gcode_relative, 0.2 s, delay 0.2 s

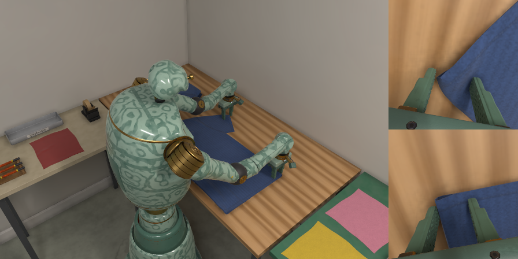R 578 -145 21, 0 1 -100, -97 -24 0, 40. L 589 371 19, 0 0 -100, -97 -24 0, 47. Base. Camera -252 -1015 1245, 32 70 -64, 91 -42 -2

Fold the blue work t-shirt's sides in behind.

T1 G91 G1 X0.0 Y-0.1 Z-0.5
